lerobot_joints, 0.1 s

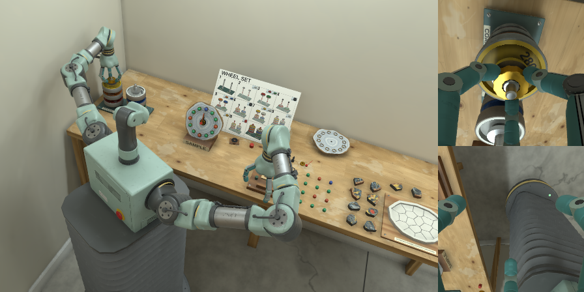R joints 143 63 -113 116 -104 128 16, 353 -331 312, 0 0 -100, -99 17 0, 110, tips 0 -63 147, 54 31 147, -54 31 147. L joints 115 76 -108 57 -131 122 1, 401 691 173, 1 0 -100, 46 89 0, 34, tips 0 24 146, 22 -9 146, -24 -12 146. Torso joints 363. Base. Camera -492 -802 1409, 55 46 -70, 70 -71 10
{"right_j1.pos": 143.1, "right_j2.pos": 63.1, "right_j3.pos": -112.9, "right_j4.pos": 116.3, "right_j5.pos": -104.1, "right_j6.pos": 128.2, "right_j7.pos": 15.9, "right_grip.pos": 77, "right_thumb_x.pos": 0.0, "right_thumb_y.pos": -63.1, "right_thumb_z.pos": 146.8, "right_index_x.pos": 54.4, "right_index_y.pos": 31.4, "right_index_z.pos": 146.7, "right_middle_x.pos": -54.3, "right_middle_y.pos": 31.1, "right_middle_z.pos": 146.7, "left_j1.pos": 115.4, "left_j2.pos": 76.1, "left_j3.pos": -108.1, "left_j4.pos": 56.6, "left_j5.pos": -130.6, "left_j6.pos": 121.7, "left_j7.pos": 0.5, "left_grip.pos": 24, "left_thumb_x.pos": 0.0, "left_thumb_y.pos": 23.8, "left_thumb_z.pos": 145.6, "left_index_x.pos": 22.2, "left_index_y.pos": -9.1, "left_index_z.pos": 145.5, "left_middle_x.pos": -23.9, "left_middle_y.pos": -12.3, "left_middle_z.pos": 146.0, "t1.pos": 363.4, "forward.pos": 0.0, "left.pos": 0.0, "turn_left.pos": 0.0}

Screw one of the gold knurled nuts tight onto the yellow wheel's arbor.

{"right_j1.pos": 143.2, "right_j2.pos": 63.3, "right_j3.pos": -113.0, "right_j4.pos": 116.3, "right_j5.pos": -104.2, "right_j6.pos": 128.3, "right_j7.pos": 15.7, "right_grip.pos": 77, "right_thumb_x.pos": 0.0, "right_thumb_y.pos": -64.1, "right_thumb_z.pos": 146.8, "right_index_x.pos": 55.1, "right_index_y.pos": 31.8, "right_index_z.pos": 146.6, "right_middle_x.pos": -54.6, "right_middle_y.pos": 31.8, "right_middle_z.pos": 146.6, "left_j1.pos": 117.7, "left_j2.pos": 76.1, "left_j3.pos": -111.2, "left_j4.pos": 57.5, "left_j5.pos": -129.0, "left_j6.pos": 121.1, "left_j7.pos": -35.4, "left_grip.pos": 13, "left_thumb_x.pos": 0.0, "left_thumb_y.pos": 6.3, "left_thumb_z.pos": 137.3, "left_index_x.pos": -2.1, "left_index_y.pos": 0.3, "left_index_z.pos": 133.5, "left_middle_x.pos": 2.4, "left_middle_y.pos": -0.8, "left_middle_z.pos": 133.1, "t1.pos": 363.3, "forward.pos": 0.0, "left.pos": -0.1, "turn_left.pos": 0.0}
